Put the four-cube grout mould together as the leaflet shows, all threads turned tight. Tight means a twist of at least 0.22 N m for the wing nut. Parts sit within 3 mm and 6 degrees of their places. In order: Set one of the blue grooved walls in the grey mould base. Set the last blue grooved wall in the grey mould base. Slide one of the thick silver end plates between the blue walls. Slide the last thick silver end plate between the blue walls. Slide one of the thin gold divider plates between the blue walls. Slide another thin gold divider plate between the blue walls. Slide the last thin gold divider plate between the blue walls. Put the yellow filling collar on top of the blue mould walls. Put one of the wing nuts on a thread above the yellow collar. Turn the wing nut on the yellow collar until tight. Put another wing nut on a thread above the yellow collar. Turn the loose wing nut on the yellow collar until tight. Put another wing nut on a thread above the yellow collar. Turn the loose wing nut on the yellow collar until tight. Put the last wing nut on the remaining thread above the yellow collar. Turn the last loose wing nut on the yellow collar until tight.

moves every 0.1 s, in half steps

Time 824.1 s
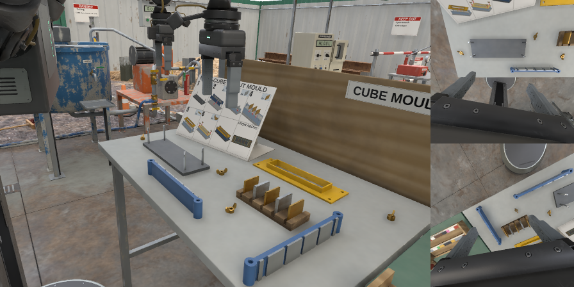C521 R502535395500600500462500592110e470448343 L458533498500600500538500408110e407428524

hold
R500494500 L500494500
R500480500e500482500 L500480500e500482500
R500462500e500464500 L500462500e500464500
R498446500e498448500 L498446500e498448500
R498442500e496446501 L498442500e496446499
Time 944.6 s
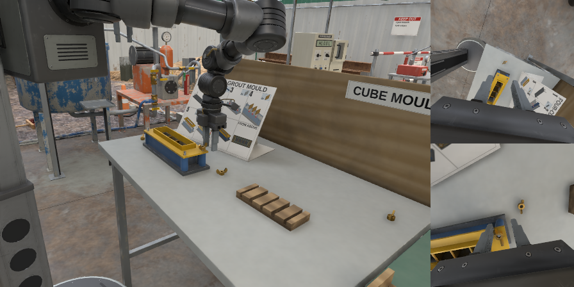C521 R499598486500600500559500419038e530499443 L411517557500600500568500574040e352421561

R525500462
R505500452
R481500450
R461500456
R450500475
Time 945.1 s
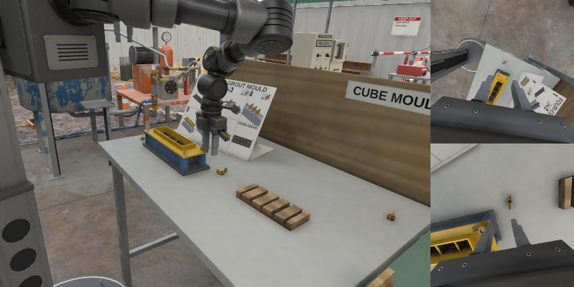C521 R498598476500600500559500419038e532500435 L411517557500600500568500574040e352421561

R446500494e489502537
R456500520e487500549
R473500538
R497500550
R517500552
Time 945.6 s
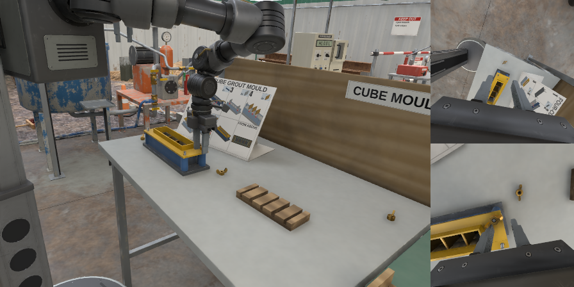C521 R492598482500600500559500419037e529501444 L411517557500600500568500574040e352421561

R539498542
R552498528
R554500504
R544502481
R525500462
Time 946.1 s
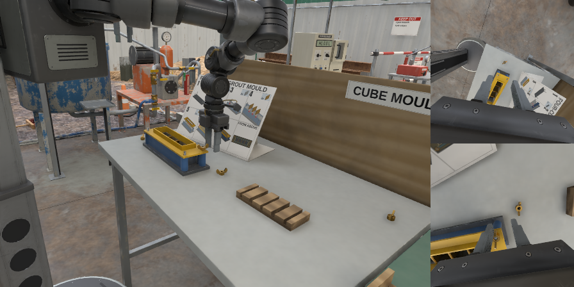C521 R501598485500600500559500419038e531499441 L411517557500600500568500574040e352421561

R505500452
R481500450
R461500456
R448500474
R446500494
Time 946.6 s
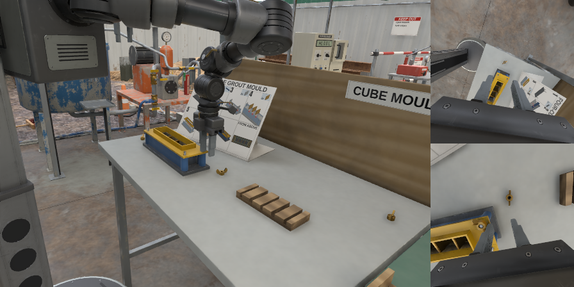C521 R495598476500600500559500419038e532500436 L411517557500600500568500574040e352421561

R456500520
R473500538e485500550
R495500548e486494544
R517500550
R539498542
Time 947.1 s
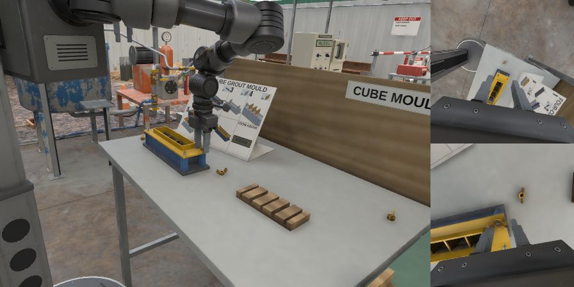C521 R492599483500600499559499419037e529501445 L411517557500600500568500574040e352421561

R552498530
R554500506
R546502482
R525500462
R505500452
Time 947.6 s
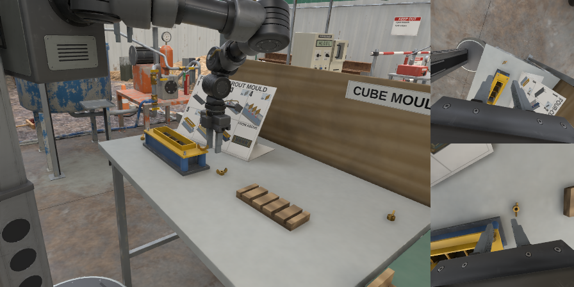C521 R502598483500600500559500419038e531499439 L411517557500600500568500574040e352421561

R479500449
R461500456
R450500475
R448500495
R458500521
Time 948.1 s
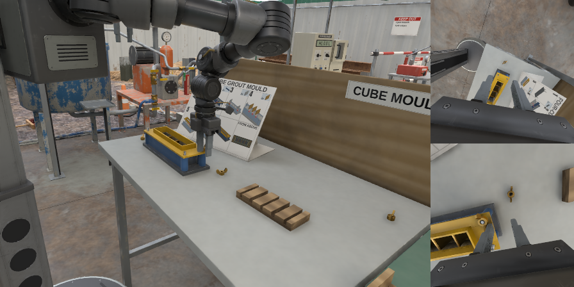C521 R494599476500600500559500419037e531501437 L411517557500600500568500574040e352421561

R473500538e485498550
R495500548
R514498549
R518498538
R510498524
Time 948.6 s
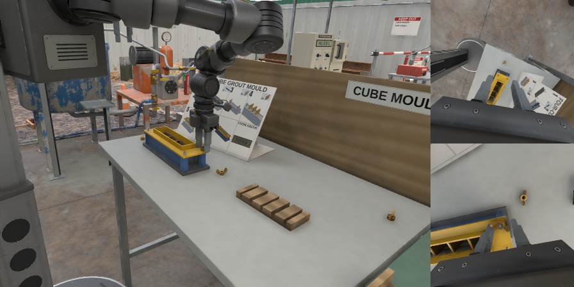C521 R493599485500600500559500419038e529500446 L411517557500600500568500574040e352421561

R500500510
hold
hold
hold
R500500498500500500462
hold
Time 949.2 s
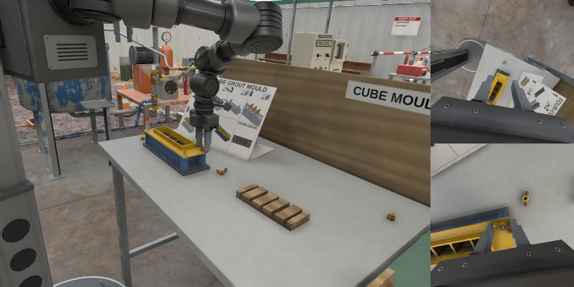C521 R493599486500600500559500419038e529500446 L411517557500600500568500574040e352421561

hold
hold
hold
hold
R500500500500502500500
R500500500500514500500
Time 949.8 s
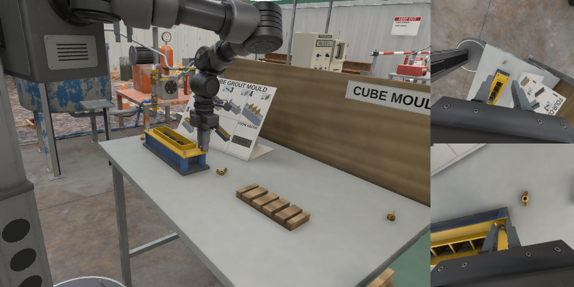C521 R493599486500600500559500419018e529501447 L411517557500600500568500574040e352421561

R500500500500528500500
R500500500500538500500
R500500500500538500500
R500500500500538500500
R500500500500540500500
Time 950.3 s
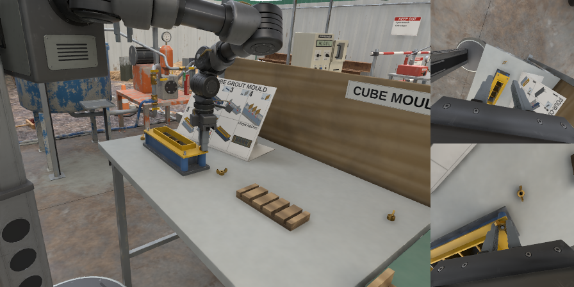C521 R493599486500600500535500406018e529502446 L411517557500600500568500574040e352421561

R500500500500540500500
R500500500500540500500
R500500500500540500500
R500500502500538500500e500500502
R500500502500528500500
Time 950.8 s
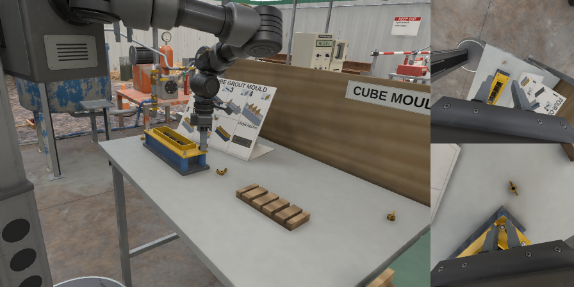C521 R493599486500600499505499400018e529503445 L411517557500600500568500574040e352421561

hold
hold
hold
R500498502502502500510
hold
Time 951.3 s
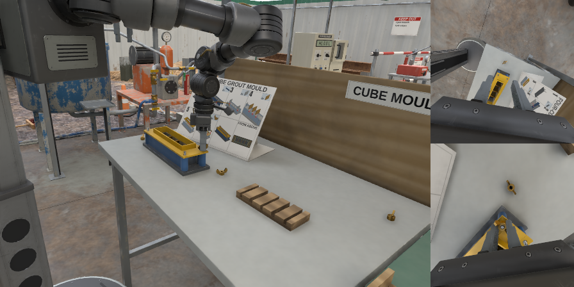C521 R493599486500600500500500400025e529502446 L411517557500600500568500574040e352421561

hold
R500500498500502500500
R500498498
R500496498
R500478500
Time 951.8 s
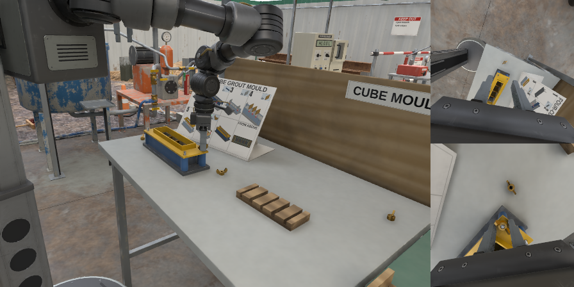C521 R493598486500600500499500400028e529502445 L411517557500600500568500574040e352421561

R500448500
R505422497500496500512e509436496
R516410493500490500500e510412488 Le498500498
R534436480500476500500e514428468
R557484466500462500500
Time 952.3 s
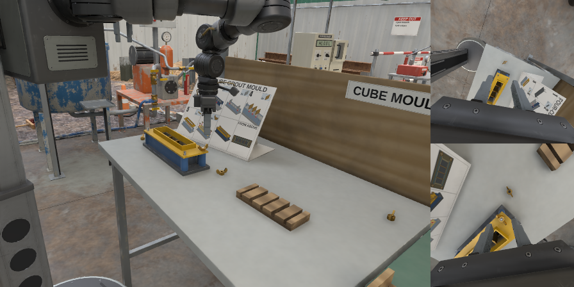C521 R497582484500600500509500400040e531488442 L411517557500600500568500574040e352421560

R571540458500454500500
R573578458500454500500
R557588468500464500500
R532582479500476500500
R514562490
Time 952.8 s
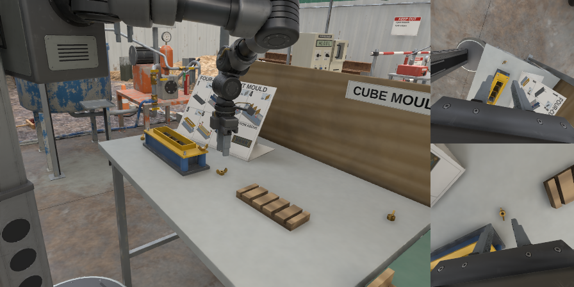C521 R510599476499600500537500407040e533496430 L411517557500600500568500574040e352420560

R502538498500496498500
R500516502
R500506502
hold
hold
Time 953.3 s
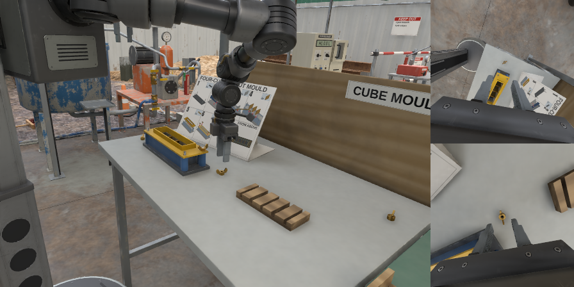C521 R510603476500600500538500407040e533500431 L411517557500600500568500574040e352420560

hold
R498516500
R500534500
R500560500
R502570500
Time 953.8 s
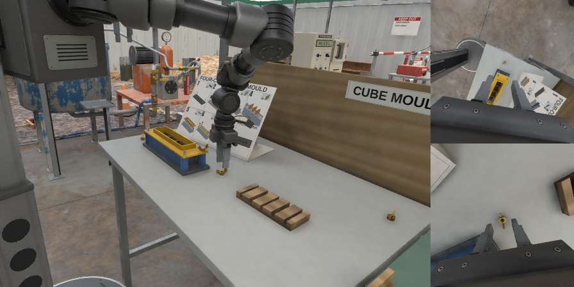C521 R510610476500600500538500407040e532503431 L411517557500600500568500574040e352420560

R500558498
R500534500
R500512500
hold
hold
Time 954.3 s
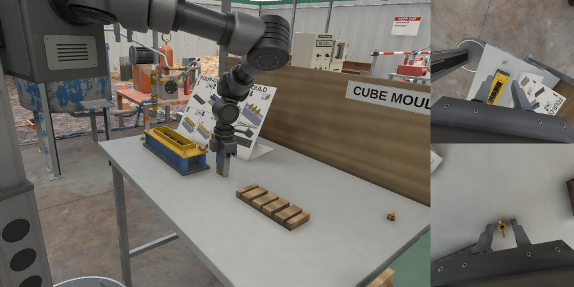C521 R510616476500600500538500407040e531509433 L411517557500600500568500574040e352420560

R500500500500500500460
hold
hold
hold
hold
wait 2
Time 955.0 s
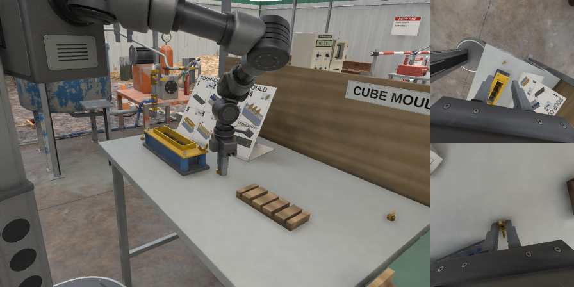C521 R510617476500600500538500407018e531509433 L411517557500600500568500574040e352420560

hold
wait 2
R500486500
R500470500
R500434502
R495402505500498500500
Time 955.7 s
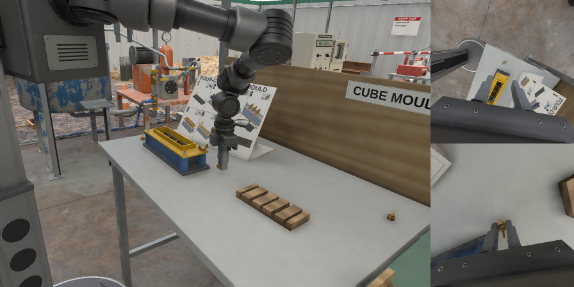C521 R510609476500600500538500407018e532506431 L411517557500600500568500574040e352420560

R482380519500496500500
R465378534498492500500e502426533
R444388563498486500500e489432573
R426404584498482500500e476438601
R411432602498480502500e461458625
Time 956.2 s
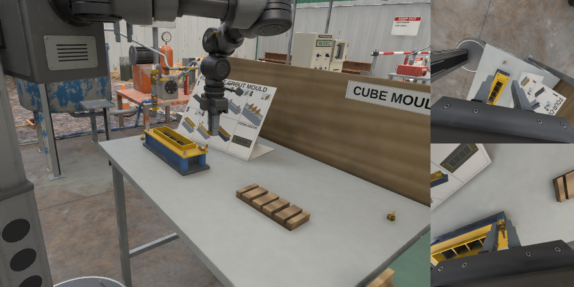C521 R499583489500600500547500411018e531490441 L411517557500600500568500574040e352420560

R404458607500478502500e443458634
R404482605500478500500e433466634
R406494605500478500500e426478627
R406500603500478500500
R404500607502476500500
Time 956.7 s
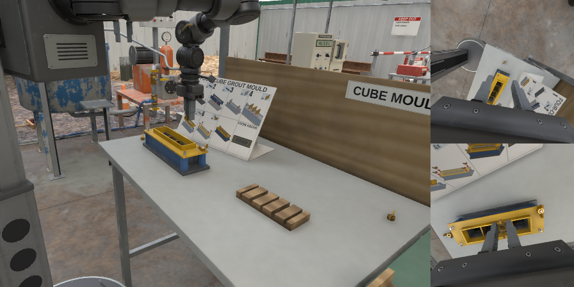C521 R477580514500600499562499421018e516484472 L411517557500600500568500574040e353420561

R406500605502478500500
R409500601502478500500
R414500596500480500500
R422498585502482500500
R434502571502486500500
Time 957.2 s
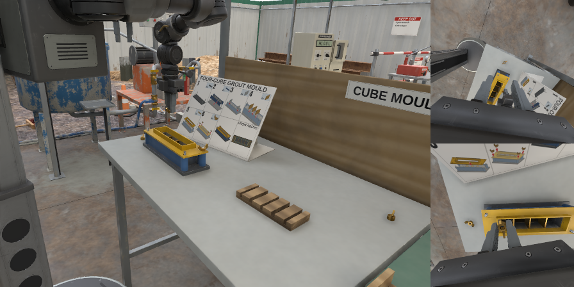C521 R458580535500600499573500432018e494485493 L411517557500600500568500574040e353420561

R447508559502488500500
R467518539500492500500
R479524525500494500500
R492524511
R497522504e491510504
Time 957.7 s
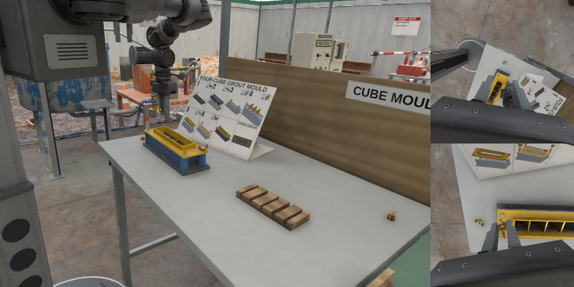C521 R450584545500600500577500437018e482489500 L411517557500600500568500574040e352420561

R500514500e496502499
R498508500
R500500500
hold
hold
hold
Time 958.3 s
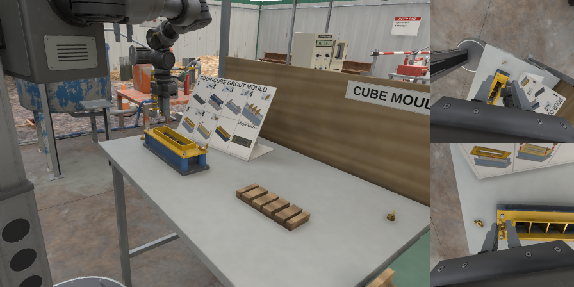C521 R450586545500600500577500437018e482489500 L411517557500600500568500574040e352421560

R500524500
R500548500
R500558500
R502550500
R502538500
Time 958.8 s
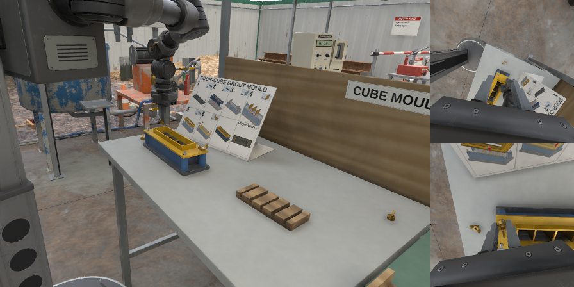C521 R450596545500600500577500437018e480496500 L411517557500600500568500574040e352421560

R500526500502502500500
R500512500500514500500
R500504498500528500500
R500504498500538500500
R500504498500538500500
